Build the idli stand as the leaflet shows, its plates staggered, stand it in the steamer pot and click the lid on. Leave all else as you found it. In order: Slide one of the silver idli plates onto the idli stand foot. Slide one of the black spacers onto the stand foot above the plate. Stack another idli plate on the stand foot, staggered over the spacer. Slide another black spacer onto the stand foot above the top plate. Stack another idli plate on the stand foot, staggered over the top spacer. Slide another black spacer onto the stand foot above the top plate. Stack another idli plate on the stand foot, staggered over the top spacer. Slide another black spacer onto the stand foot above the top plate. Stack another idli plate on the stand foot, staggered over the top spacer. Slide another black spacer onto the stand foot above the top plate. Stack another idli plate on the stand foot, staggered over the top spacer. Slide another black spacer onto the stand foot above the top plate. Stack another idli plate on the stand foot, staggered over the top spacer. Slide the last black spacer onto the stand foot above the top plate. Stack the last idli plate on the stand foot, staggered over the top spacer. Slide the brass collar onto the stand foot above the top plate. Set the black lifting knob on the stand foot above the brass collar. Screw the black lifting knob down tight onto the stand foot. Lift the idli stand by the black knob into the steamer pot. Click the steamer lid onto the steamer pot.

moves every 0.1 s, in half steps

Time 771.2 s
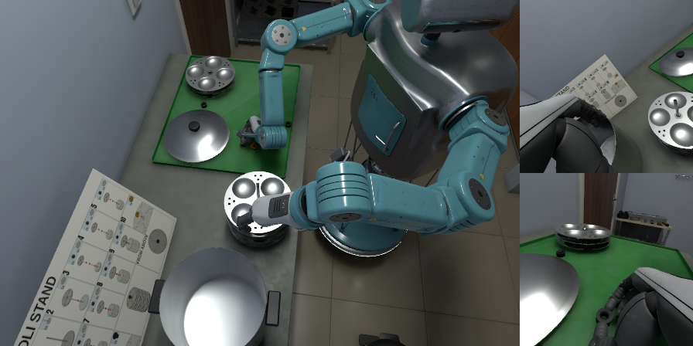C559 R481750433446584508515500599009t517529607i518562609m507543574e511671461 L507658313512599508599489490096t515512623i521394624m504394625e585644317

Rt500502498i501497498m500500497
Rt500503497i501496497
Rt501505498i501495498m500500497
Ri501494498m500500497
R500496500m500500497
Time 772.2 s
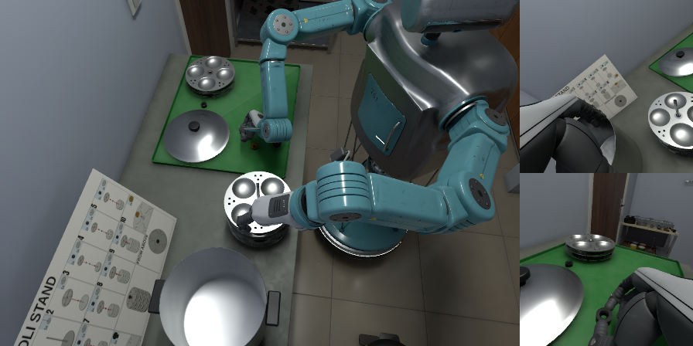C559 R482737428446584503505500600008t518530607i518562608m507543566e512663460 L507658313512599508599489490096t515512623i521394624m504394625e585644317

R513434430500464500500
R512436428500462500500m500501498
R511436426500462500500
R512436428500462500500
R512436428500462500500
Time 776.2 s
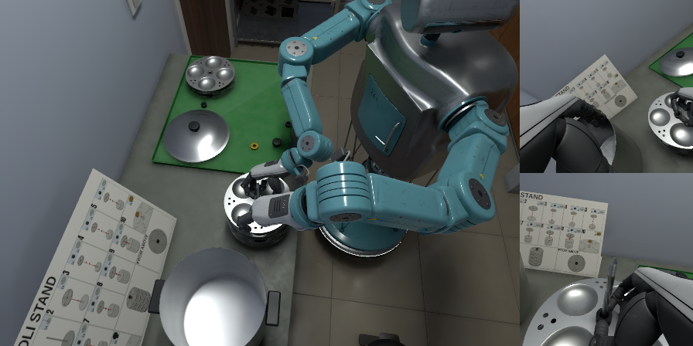C559 R496717355478584450408500540009t518530607i518562608m507545562e522672441 L507658313512599508599489490096t515512623i521394624m504394625e585644317

Rt500498500
Rt500497501i499502500
Rt500497501i500503500
Rt499495500i499506499m500499502
Rt500498499m500499505
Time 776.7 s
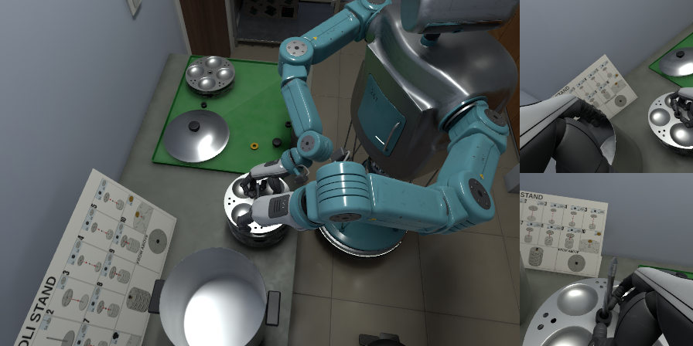C559 R496717355479584450408500540015t517526608i517566608m507545563e522672441 L507658313512599508599489490096t515512623i521394624m504394625e585644317

Rm500499506
Rt500501499i500501500m500500506
Rm500500506
R500498500i500499500m500500505
R501496504
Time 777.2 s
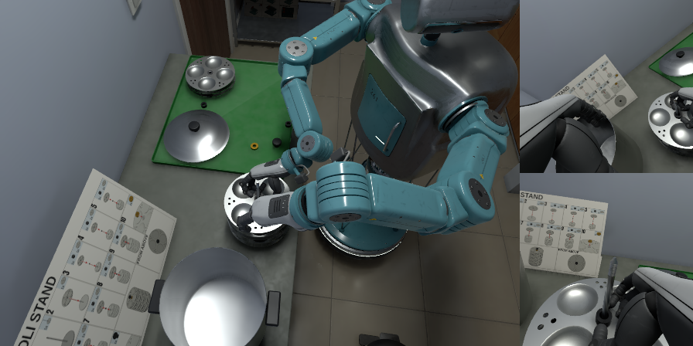C559 R496717355479584450408500540017t517525606i517569608m507544572e522672441 L507658313512599508599489490096t515512623i521394624m504394625e585644317

R510488524m500500502
R520480546500504500500
R529472566500514500500
R530470581500524500500
R515480591500532500500e480480536
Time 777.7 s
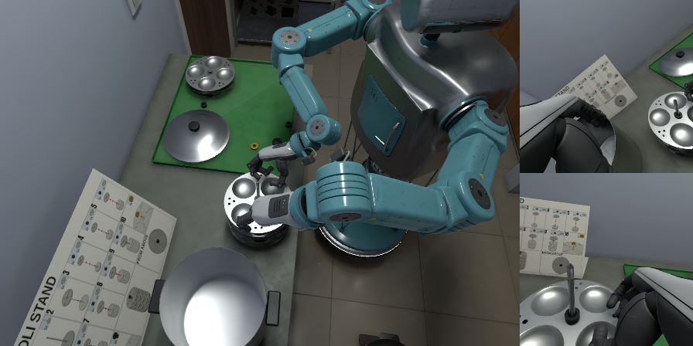C559 R501712368474584452412500548016t517525606i517568608m507544574e517669449 L507658313512599508599489490096t515512623i521394624m504394625e585644317

R496492597500536500500e481462540
R478502601502538499500e484450541
R468508603502540499500e487448542
R466510602502540499500e491444542
R465510600502538499500e493448546
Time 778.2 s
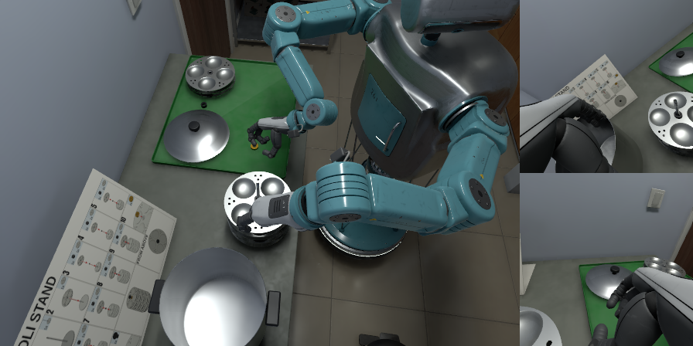C559 R495712395459584463433500574016t517525606i517568608m507544574e513657460 L507658313512599508599489490096t515512623i521394624m504394625e585644317

R465508600502538499500e494456545
R466510602501538497500e492470551
R465510600500538500500e495470547
R465510600500538500500e502464542 Le500498500
R467508600502538499500e499476546
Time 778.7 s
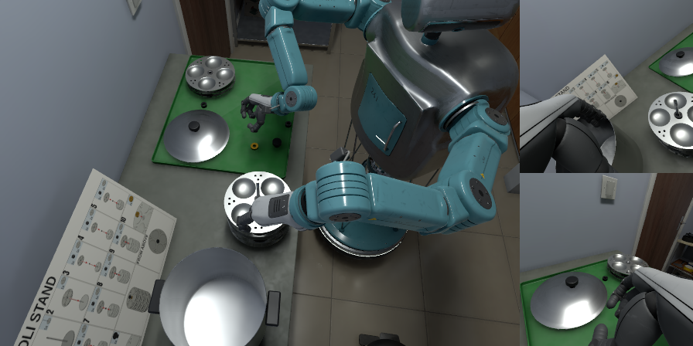C559 R485715422449584479462501592016t517525606i517568608m507544574e512647472 L507658313512599508599489490096t515512623i521394624m504394625e585644317

R465508600502538499500e494494554
R464508598502538499500
R464510598500538500500
R464510598500538500500
R464510598502538499500
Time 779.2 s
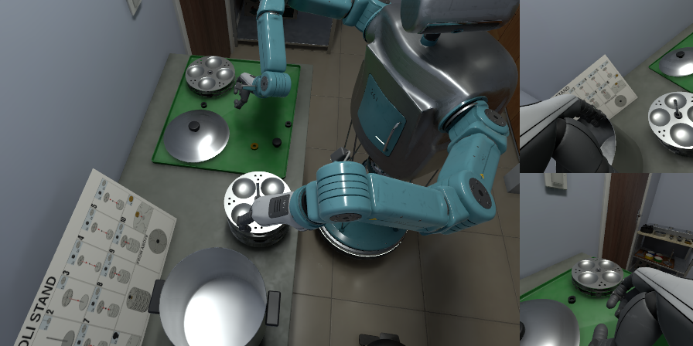C559 R476717450446584497496501600016t517525606i517568608m507544574e510648488 L507658313512599508599489490096t515512623i521394624m504394625e585644317

R464510598502536499500
R464510598500536500500
R465508600500536500500
R464510598501538502500e505510543
R464520594501538502500e502522536 Le500498500
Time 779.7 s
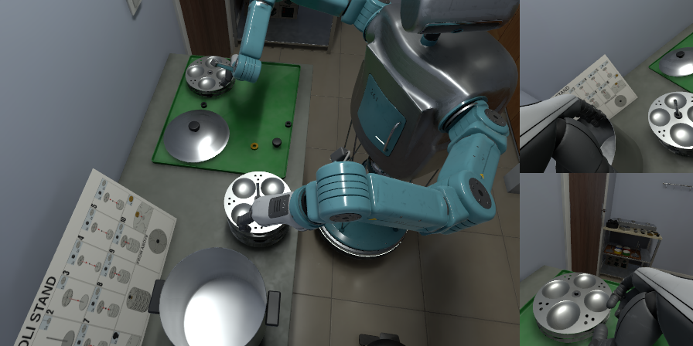C559 R466720477448584516530501595016t517525606i517568608m507544574e510651502 L507658313512599508599489490096t515512623i521394624m504394625e585644317

R468530586500536500500e499534529
R474538571502530499500
R480536551502522499500
R490522528501512502500
hold
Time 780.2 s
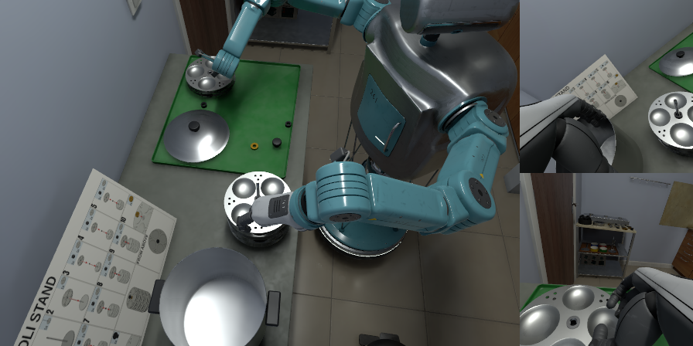C559 R460728494454584528552500585016t517525606i517568608m507544574e510659506 L507658313512599508599489490096t515512623i521394624m504394625e585644317

hold
hold
hold
hold
R476514514
R453528528
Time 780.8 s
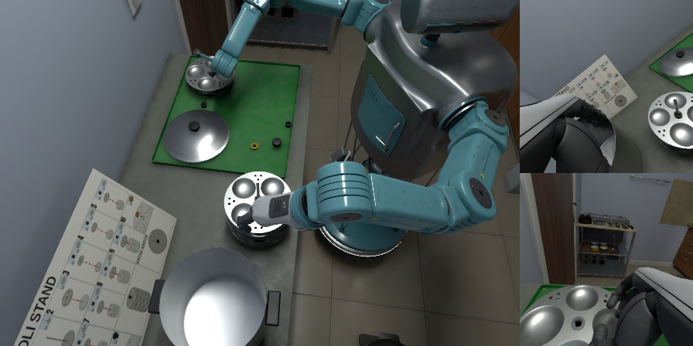C559 R457730496453584528552500585016t517525606i517568608m507544574e510660506 L508658313512599508599489490096t515512623i521394624m504394625e585644317

R448536532
R456536524500500500500
R476534514
R491530506500500500500
R498518501
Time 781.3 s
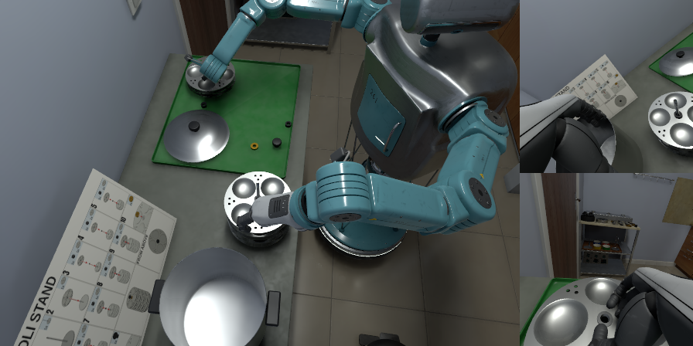C559 R449738500454584528552500585016t517525606i517568607m507544574e508667502 L507658313512599508599489490096t515512623i521394624m504394625e585644317

hold
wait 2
R500502500t500505500i500495500
hold
hold
Ri501495500
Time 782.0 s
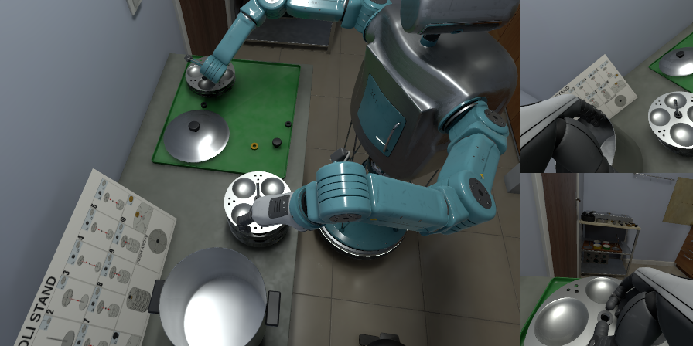C559 R449738500454584528552500585009t518530606i518564607m507544574e508667502 L507658313512599508599489490096t515512623i521394624m504394625e585644317

hold
Rt500502500i500500501
R500500500t500499500i499500500
Rt500501499i500498499m500500499
Rt500503499i501495498m500500497
Rt500505498i501494497
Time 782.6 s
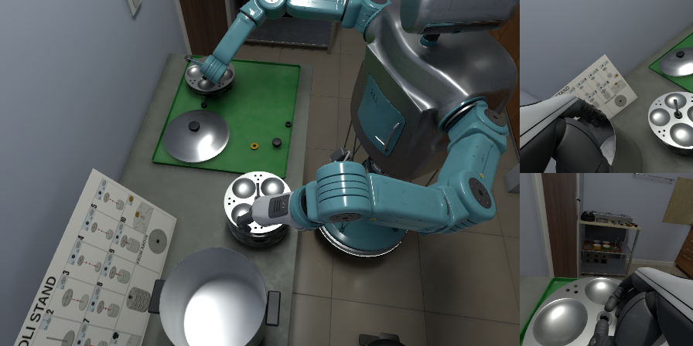C559 R449738500454584528552500585008t518530606i518562608m507544572e508667502 L507658313512599508599489490096t515512623i521394624m504394625e585644317

Rt500503499i501496499m500500497
Rt499501499i500498499m500500497
Rm500500497
Rm500500497
Rt500501499m500500497
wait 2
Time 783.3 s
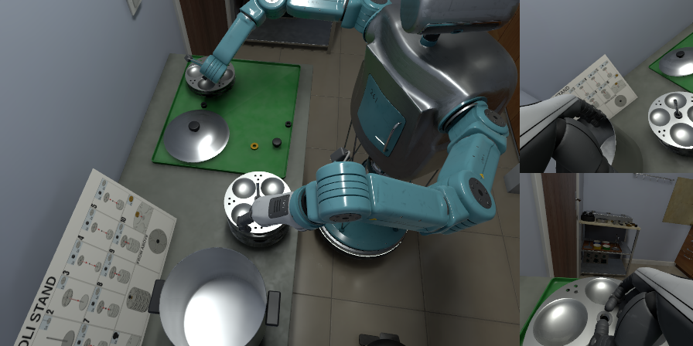C559 R449738500454584528552500585008t518531606i518562608m507544566e508667502 L507658313512599508599489490096t515512623i521394624m504394625e585644317

R500490500
R500478500
R500466500500496500500t500502499i501496499
R501458497500492500500
R506448487500486500500t500503499i501495498
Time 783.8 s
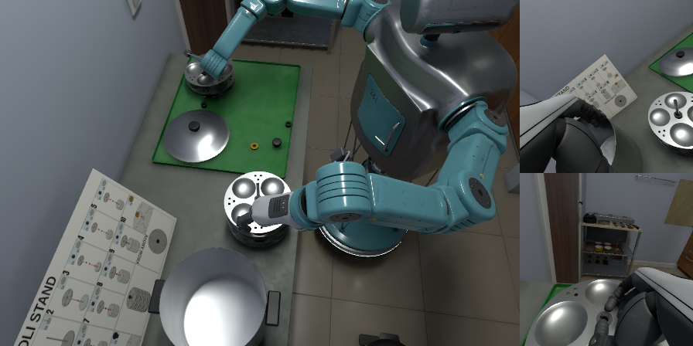C559 R449732500453584527550500587007t518531606i518562608m507544566e509663505 L507658313512599508599489490096t515512623i521394624m504394625e585644317

R510444472500478500500m500500499
R520450442500472500500t500504498i501494497m500501498
R528458420500470500500t500505497m500501498e504464490
R529462406500468500500t500506497i501493497m500501498e500464474 Le496504500
R530464404500468500500
